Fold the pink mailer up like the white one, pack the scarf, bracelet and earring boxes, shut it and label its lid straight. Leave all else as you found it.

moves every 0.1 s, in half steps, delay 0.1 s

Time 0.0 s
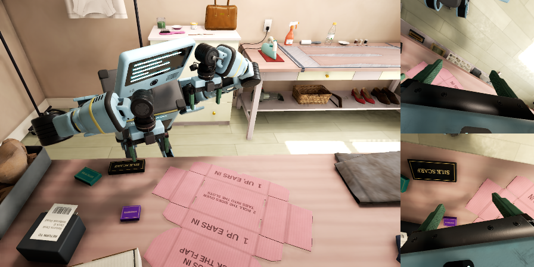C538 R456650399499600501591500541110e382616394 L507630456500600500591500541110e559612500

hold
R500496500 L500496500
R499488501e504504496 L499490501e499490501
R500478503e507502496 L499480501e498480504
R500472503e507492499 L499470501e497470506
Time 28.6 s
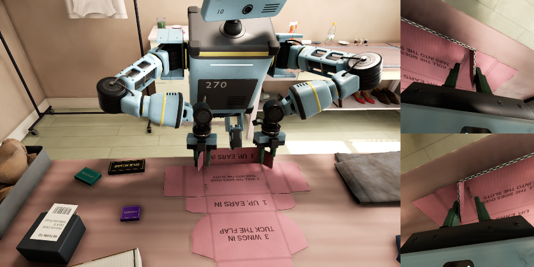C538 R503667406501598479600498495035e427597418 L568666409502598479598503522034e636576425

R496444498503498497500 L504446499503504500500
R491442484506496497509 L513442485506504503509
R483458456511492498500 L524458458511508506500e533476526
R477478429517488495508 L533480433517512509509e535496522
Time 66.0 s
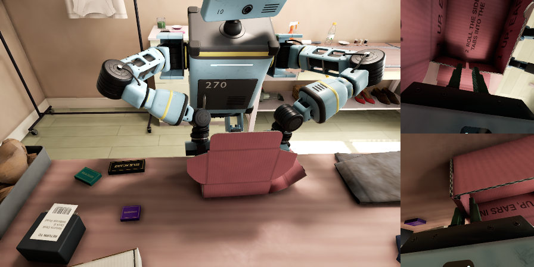C538 R503668393505587451600499509010e434582414 L564661397485599496494503600024e638575427

R499502499499498501505
R499506493499498501503
R502510487
R502516482
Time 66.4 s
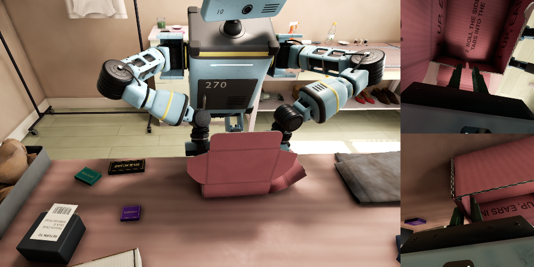C538 R503669392505586450600500510013e434583414 L565661397485599496494503600024e638575427

R502520479500500500487
R502516484e510502496
R500510492e509498497
Re500506500
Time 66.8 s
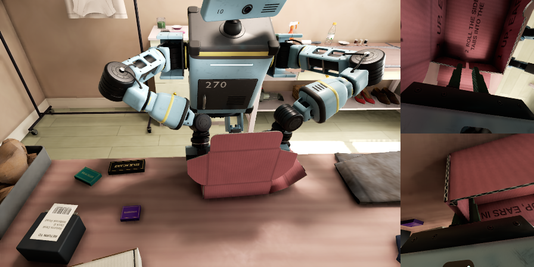C538 R503671389505586450600500510009e436583413 L565661397485599496494503600024e638575427

hold
hold
R500514492499500499508
R500518492494500500500
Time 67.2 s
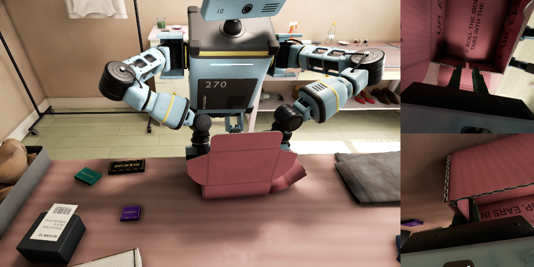C538 R503671389505586450600500510009e435583413 L565661397485599496494503600024e638575427

R499524490
R500524494499500499500
R499528496
R499534496
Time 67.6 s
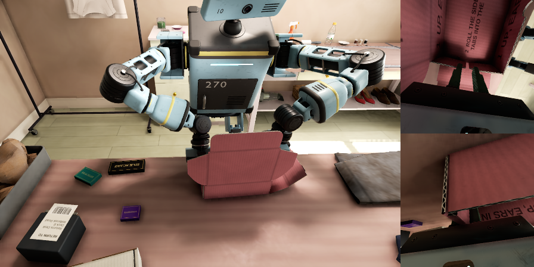C538 R503673388505585448600500510010e436585413 L565661397485599496494503600024e638575426

R499534496
hold
hold
R499532493
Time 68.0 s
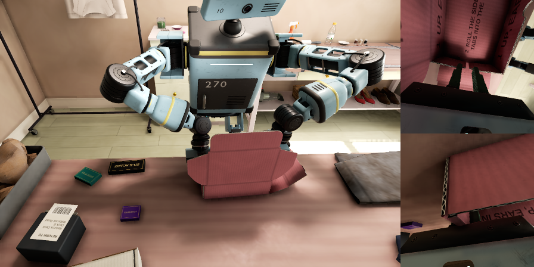C538 R503674389505586450600500510010e436585413 L565661397485599496494503600024e638575426

hold
hold
R499526493 L504496502
R499520493 L507474502503500497520
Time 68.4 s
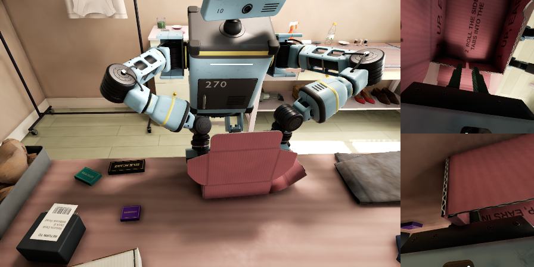C538 R503674389505586450600500510010e436585413 L565660397486599496494503600024e638574427

R499514493 L514444500e516462517
R499512493 L527424499497504500507
L537438501489520502500
R499512493 L541462500477538505492
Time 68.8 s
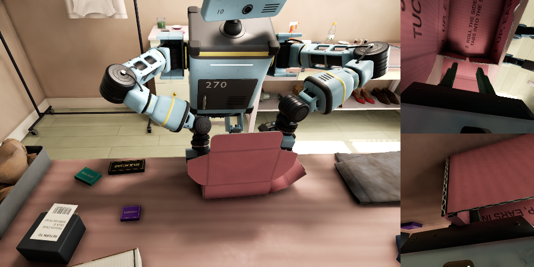C538 R503674389505586450599500510010e436585413 L569648398486599495497505600040e645567433

L544476500472546505500
L548478501470548506496
L548482501470548506500e567514571
L548488501470548506504e561520574
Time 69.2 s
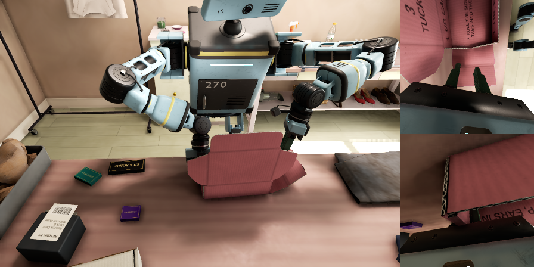C538 R503674389505586449599500510010e436585413 L579642399477595480530526592031e659569447

L548494501470548506500e556528577
L549502503470548506508
L548508501469550505500
L548514501469550505506
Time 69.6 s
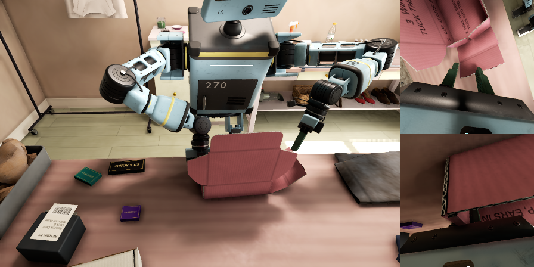C538 R503674389505586449599500510010e435586413 L590641400464588470558547566041e671577465

L545520501472548505500
L541524503472546505506
L528532501474540505500
L516540499479532504506
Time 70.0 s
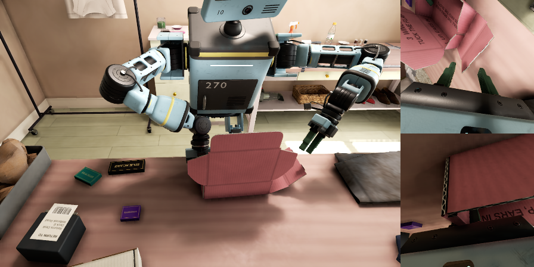C538 R503674389505586449599500510010e435586413 L600645401449579466573561531053e676586478

L497552497484524501500
L484560498489518500503
L482550498493514501500
L487536495496508501500
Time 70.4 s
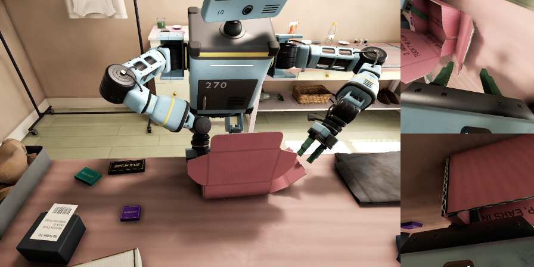C538 R503674389505586449599500510009e435586413 L599656401442575468576564511062e675589475

L494520497497504500500
L499508499
L499502499
hold
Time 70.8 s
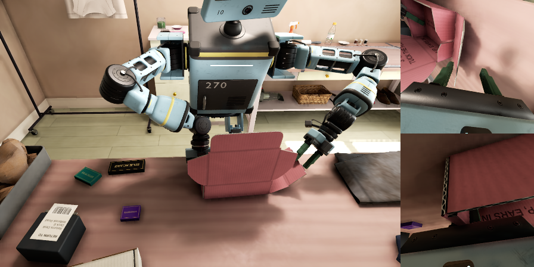C538 R503674389505586449599500510009e435586413 L597660400441574468576564507062e675589473

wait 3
L500502497
hold
L502502496
L500502497
hold
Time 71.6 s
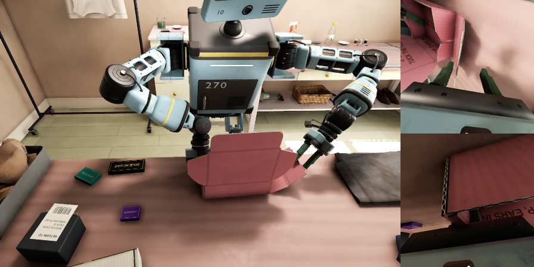C538 R503674389505586449599500510009e435586413 L597660400441574468576564507062e675589473

hold
L510490499
L521482502500498500500
L530486505
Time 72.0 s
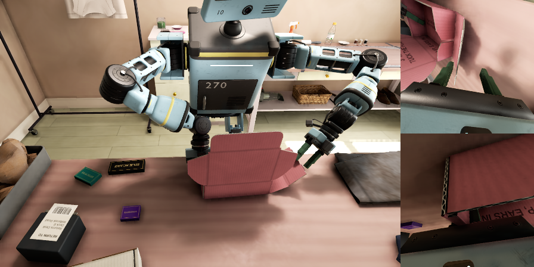C538 R503674389505586449599500510009e435586413 L599658401441574467576564508062e675589476

L535498505500498500500
L531516504e502502517
L521532502e500500503
L500538500
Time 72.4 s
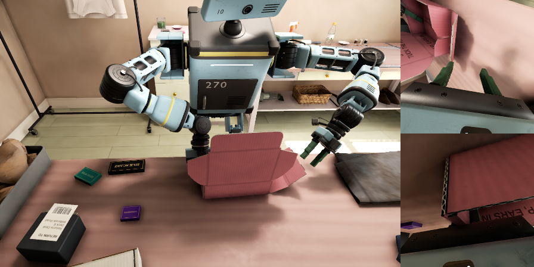C538 R503674389505586449599500510010e436585413 L606660402441574467576564508062e676589480

L479536498
L465526495
L459516494e491508467
L462494495e494504479
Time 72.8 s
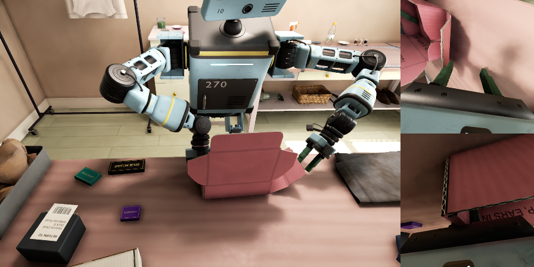C538 R503674389505586449599500510009e436585413 L599666401441574467576564508062e675591474

L465474495
L463466493
L458468493
L449468493502500496500
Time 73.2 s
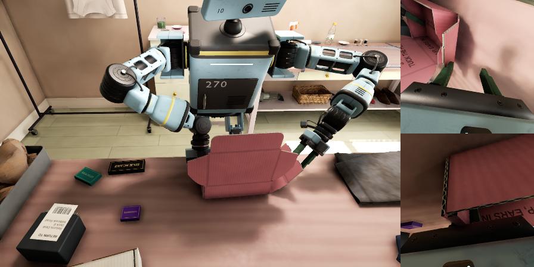C538 R503674389505586449600500510009e436585413 L592659401441574467576564509062e674589470

L442470491503500492500
L432470489502502487500
L424476489501500483500e457474417
L424488489502500482500e450474412
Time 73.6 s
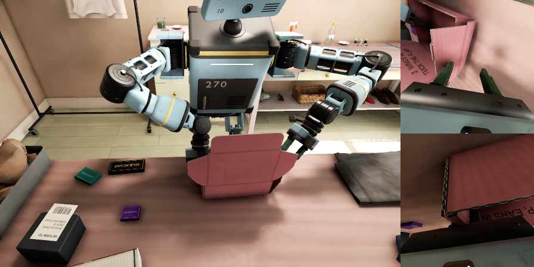C538 R503674389505586449600500510009e436585413 L577653399448579468582557509062e667585456

L428502491503500483500e442482415
L441516493502500484500
L455526493502500484496
L468530495503500480500
